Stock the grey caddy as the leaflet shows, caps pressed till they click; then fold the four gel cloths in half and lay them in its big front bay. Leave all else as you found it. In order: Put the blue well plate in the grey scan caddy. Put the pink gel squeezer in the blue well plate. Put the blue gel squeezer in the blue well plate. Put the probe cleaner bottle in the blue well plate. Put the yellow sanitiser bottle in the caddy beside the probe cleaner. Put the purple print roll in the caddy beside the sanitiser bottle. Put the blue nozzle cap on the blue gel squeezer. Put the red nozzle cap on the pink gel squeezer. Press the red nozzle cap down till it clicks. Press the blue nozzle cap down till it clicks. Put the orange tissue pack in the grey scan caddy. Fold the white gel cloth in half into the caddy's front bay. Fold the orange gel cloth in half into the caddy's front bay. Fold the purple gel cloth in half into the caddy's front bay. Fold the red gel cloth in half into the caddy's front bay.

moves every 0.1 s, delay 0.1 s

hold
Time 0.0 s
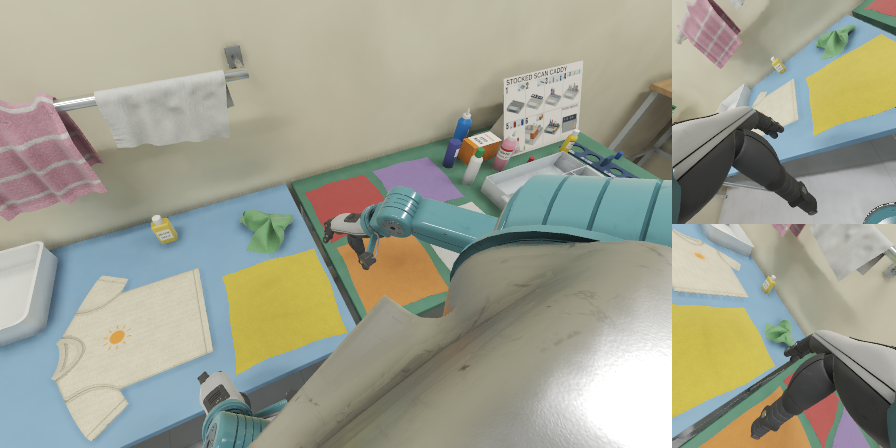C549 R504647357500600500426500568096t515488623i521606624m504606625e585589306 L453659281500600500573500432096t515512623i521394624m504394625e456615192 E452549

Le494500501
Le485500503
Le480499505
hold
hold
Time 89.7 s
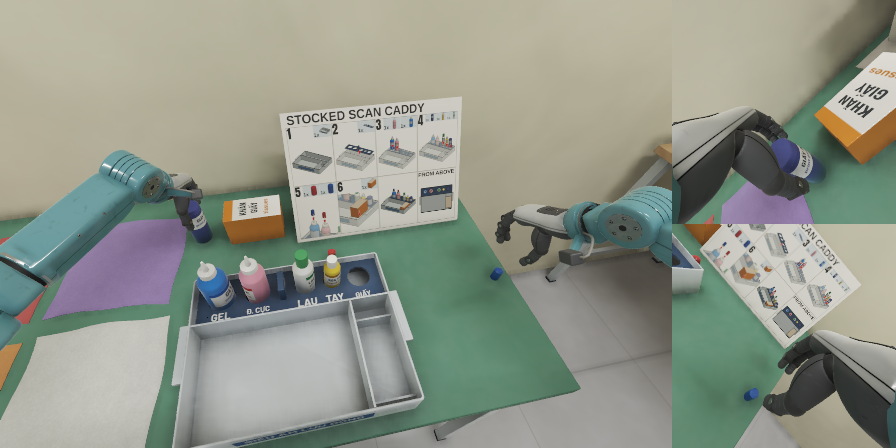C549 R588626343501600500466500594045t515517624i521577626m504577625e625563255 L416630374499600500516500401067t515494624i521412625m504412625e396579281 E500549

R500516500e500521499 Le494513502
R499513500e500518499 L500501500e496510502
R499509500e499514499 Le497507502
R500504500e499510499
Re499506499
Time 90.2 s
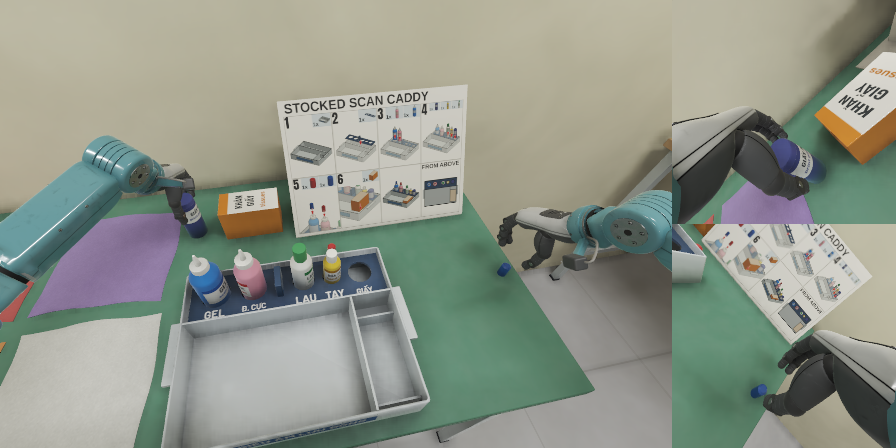C549 R588625341500600500466500594045t515517624i521577626m504577625e625566253 L415622372499600500516500401067t515494624i521412625m504412625e393578279 E500549

hold
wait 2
Lt500495500i500505500m500505500
hold
Lt500495500i500505500m500505500
Lt500495500i500505500m500505500
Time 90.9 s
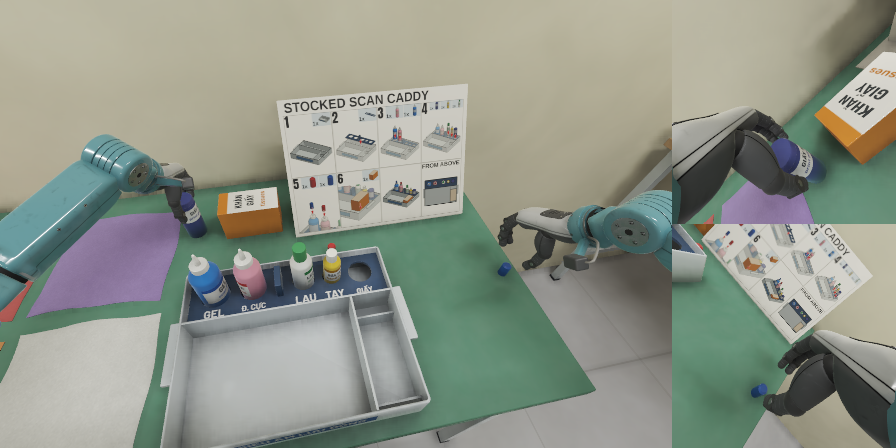C549 R588625341501600500466500594045t515517624i521577626m504577625e624567252 L415622372499600500516500401060t515490624i521416625m504416625e393578279 E500549

Li500505500m500505500
Lt500496500i500505500m500505500
Lt500496500i500505500m500505500
Lt500496500i500505500m500505500
Lt500496500i500505500m500505500
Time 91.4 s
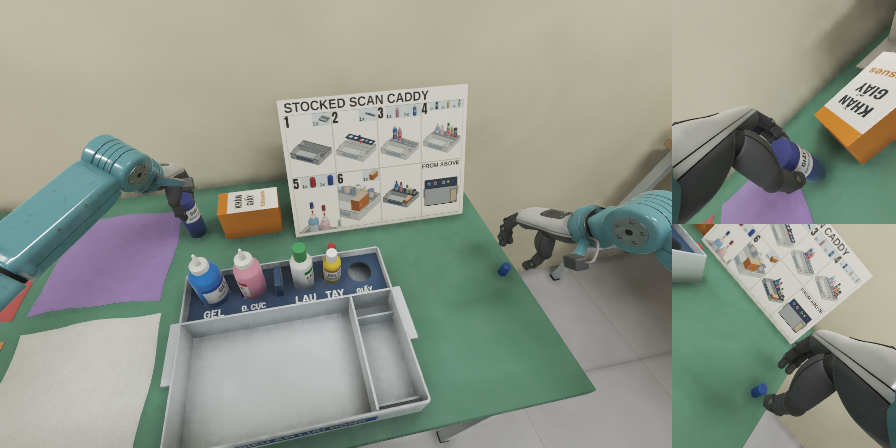C549 R588625341501600500466500594045t515517624i521577626m504577625e624567252 L415622372499600500516500401045t516484624i521424625m504424625e393578279 E500549

Lt500496500i500505500m500505500
Lt500501500i500501500m500505500
Lm500505500
Lt500495499i500504499m500500499
Lt500488498i500507498m500500499
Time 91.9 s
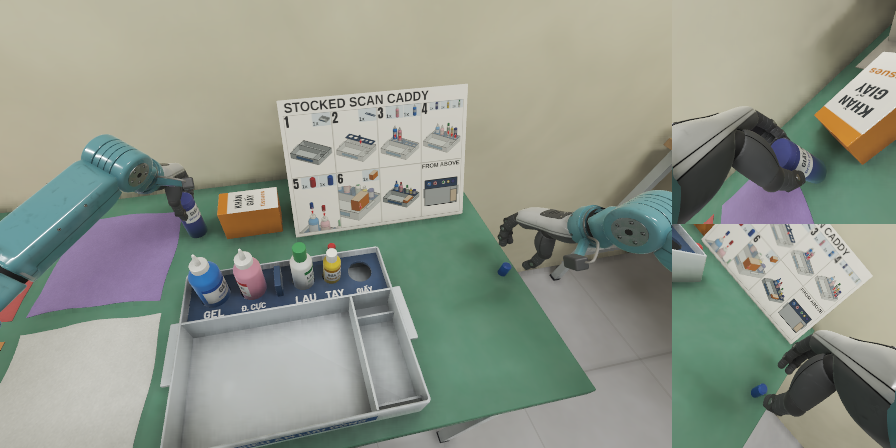C549 R588625341501600500466500594045t515517624i521577626m504577625e624567252 L415622372499600500516500401041t515484625i521427626m504430625e393578279 E500549

Lt500490499i500505500
Lt500490499i500505499m500502500
Lt501491499i499506499
Lt501491499
Lt501490499i499507499m500503499
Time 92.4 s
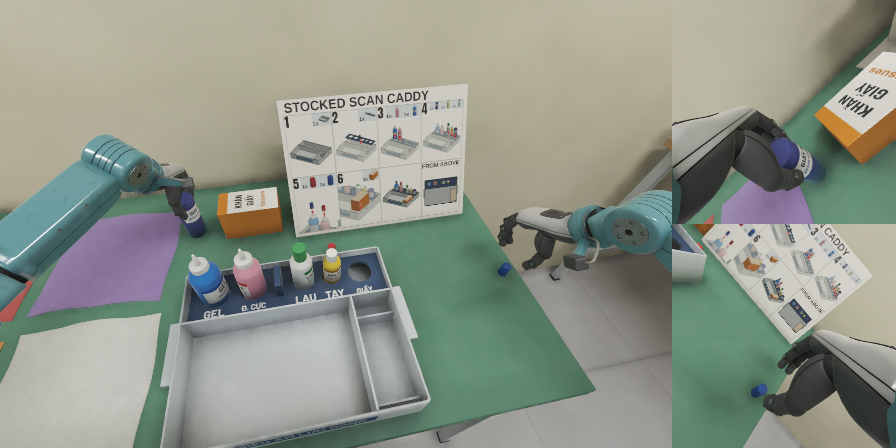C549 R588625341501600500466500594045t515517624i521577626m504577625e624567252 L416622372499600500516500401038t515481624i521428625m504428625e393578279 E500549

Li500507499
hold
hold
L500491500t502489498
L500480499i500508498
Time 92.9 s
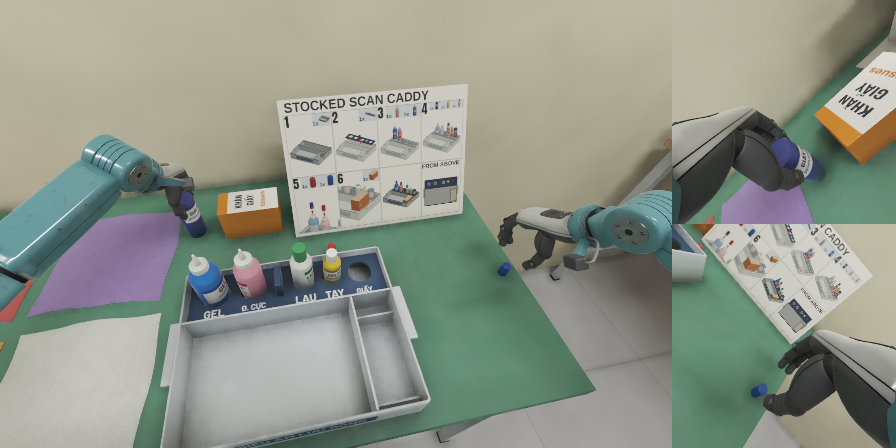C549 R588625341501600500466500594045t515517624i521577626m504577625e624567252 L415622372499600500516500401038t515481624i521428626m504429625e393578279 E500549

L500467499t501488498
L501460498
L501456498t501487498i499509498m501504499
L504459496
L512466490
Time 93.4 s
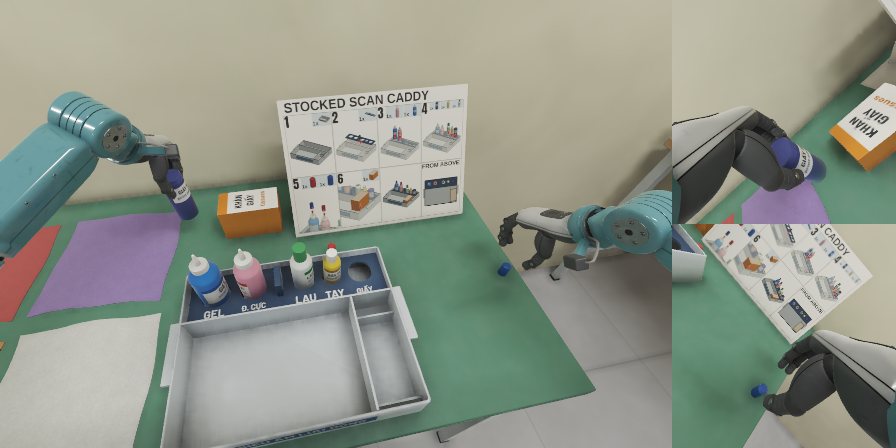C549 R588625341501600500466500594045t515517624i521577626m504577625e624567252 L416603371499600500516500401038t515481624i521428625m504429625e391572281 E500549

L522474483
L529485478
L533494476
L535499476e505505501
L536499478e508504504
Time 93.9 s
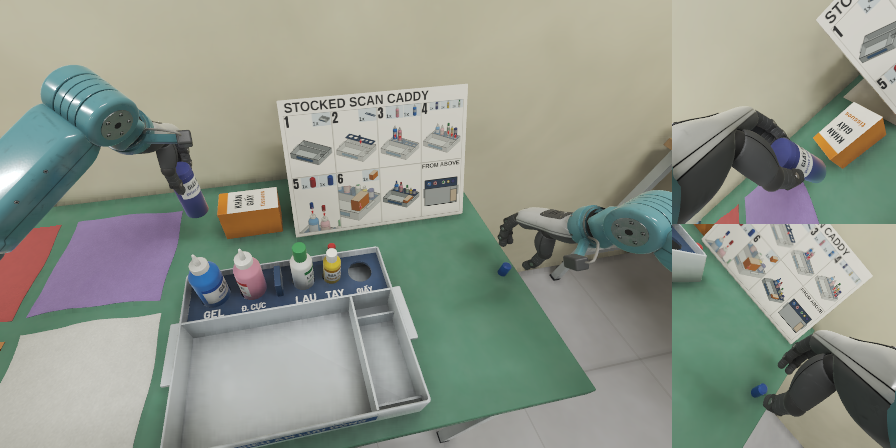C549 R588625341501600500466500594045t515517624i521577626m504577625e624567252 L429594360499600500516501401038t515481624i521428625m504429625e391571282 E500549

L538499483e513505508
L540500487
L542500493499501500500
L542500497499502500500
L542500502
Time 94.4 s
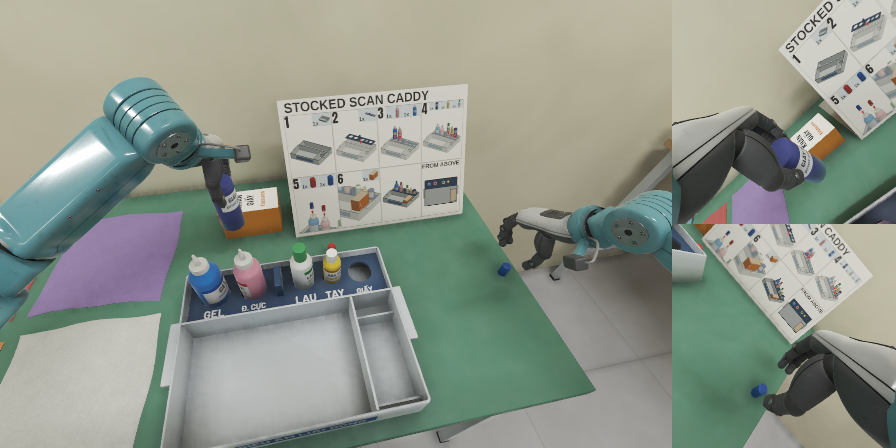C549 R588626341501600500466500594045t515517624i521577626m504577625e624567252 L450594353499600500516500401038t515481624i521428625m504429625e399574287 E500549

L542500505500501500500
L542500506500502500500
L542500506
L542501506
L542500506501501499500
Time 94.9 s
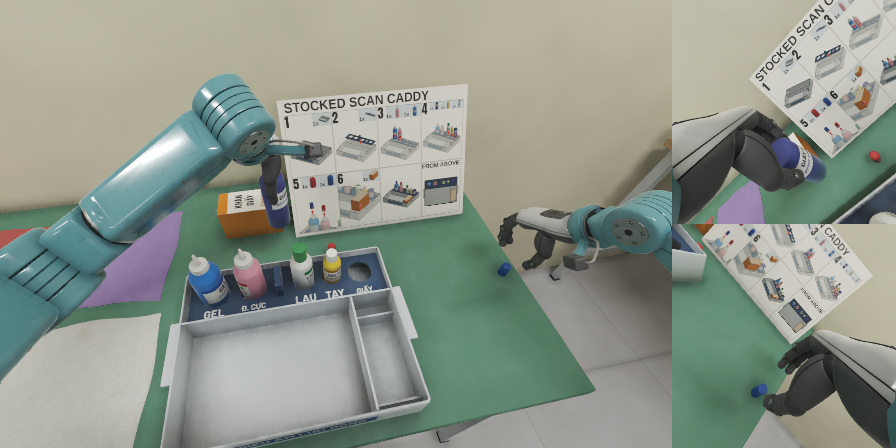C549 R588625341501600500466500594045t515517624i521577626m504577625e624567252 L472594356499600499513499401038t515481624i521428625m504429625e417575295 E500549

L542500506501502499500e530490511
L541500506e527483512
L541501504500502500500e530485510
L541501501e533491506
L538501491e529497502
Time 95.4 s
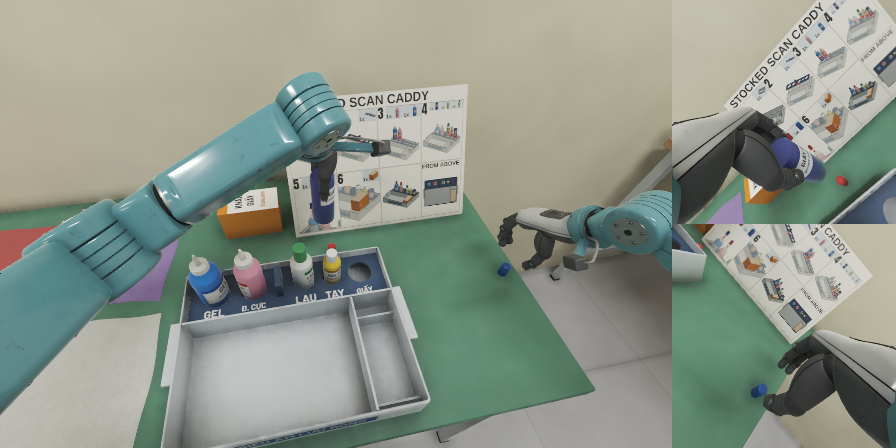C549 R588626341501600500466500594045t515517624i521577626m504577625e624567252 L495595358499600499510500401038t515481624i521428625m504429625e434569301 E500549

L533502480
L524503469501501500500
L517504463e504507497
R500500500 L512505460e497501500
L509509462e495496502
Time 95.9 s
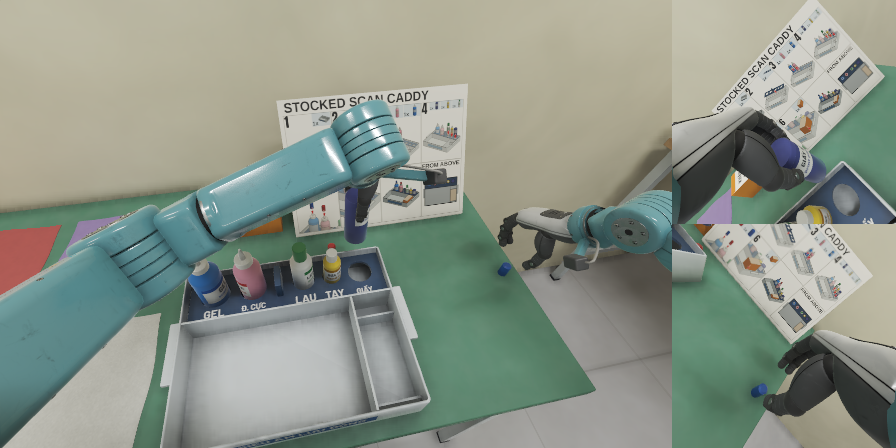C549 R588625341501600500466500594045t515517624i521577626m504577625e624567252 L508597344499600501509501400038t515481624i521428625m504429625e444570300 E500549

L505516474499500500500e495497501
L502522487t502487498m500503499e495499500
L501521495e496502499
L500515499
L500507500
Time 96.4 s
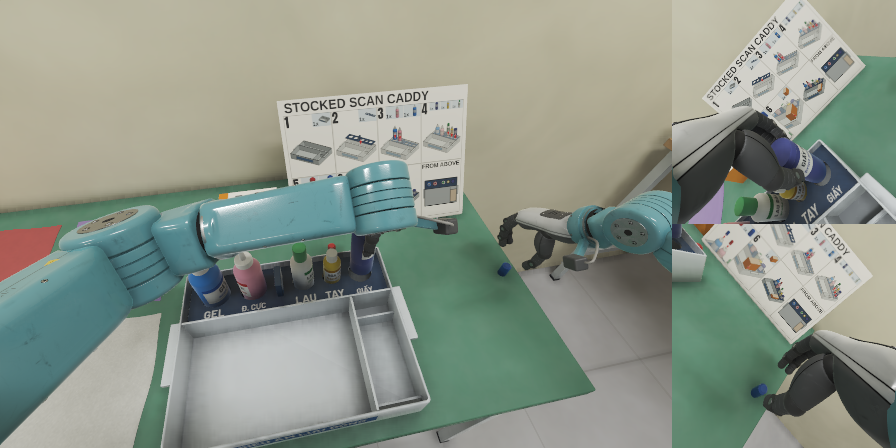C549 R588626341501600500466500594045t515517624i521577626m504577625e624567252 L510606334499600500509500400038t516481624i521428625m504429625e441570300 E500549

L500502500
hold
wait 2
L499500500
L498502501
L498504502
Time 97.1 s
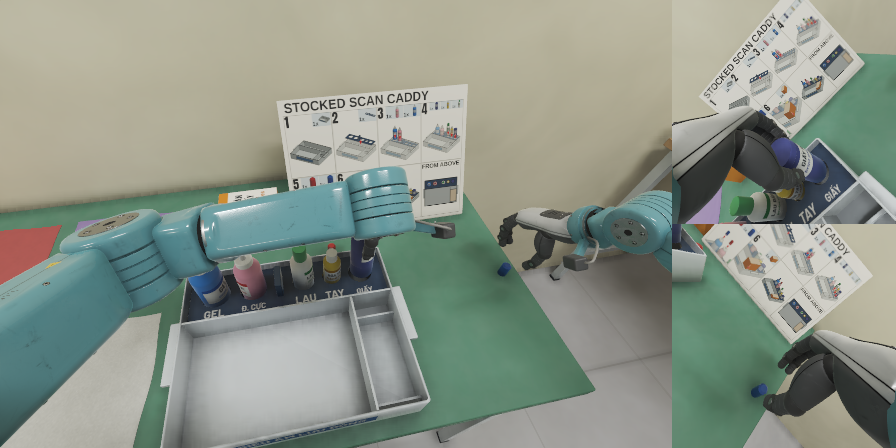C549 R588626341501600500466500594045t515517624i521577626m504577625e624567252 L510608335499600500509500400038t516481624i521428625m504429625e441571300 E500549

L499505501
L500506500
L500506500
L500505500
L500505500
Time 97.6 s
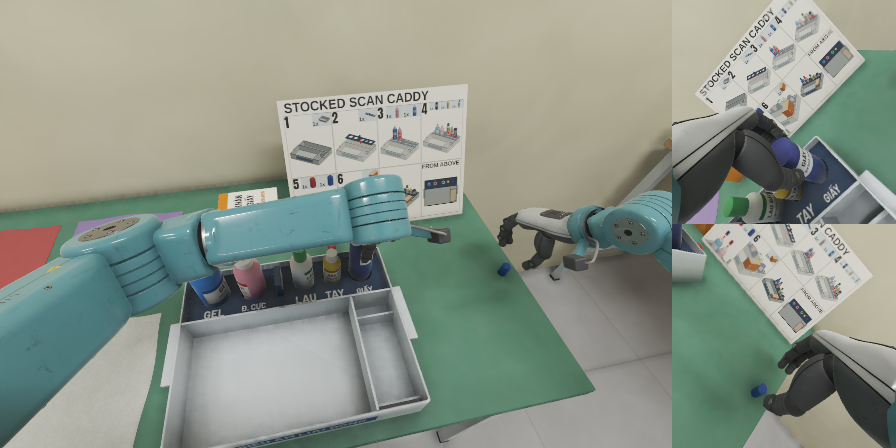C549 R588626341501600500466500594045t515517624i521577626m504577625e624567252 L510611335499600500509500400038t516481624i521428625m504429625e440572299 E500549

L501505500
L500505500
L500505499
L500506500
L500506500
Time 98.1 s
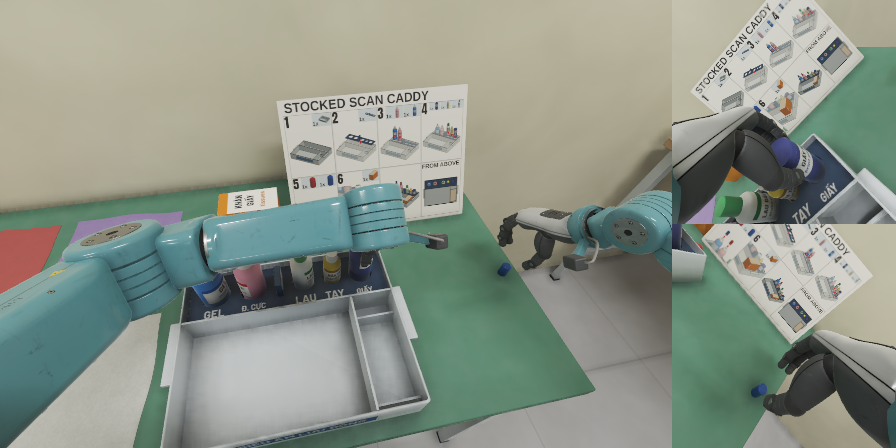C549 R588626341501600500466500594045t515517624i521577626m504577625e624567252 L510614335499600500509500400038t516481624i521428625m504429625e440574299 E500549

L500506500
L500505500
L500505500
L500505500
L500505500
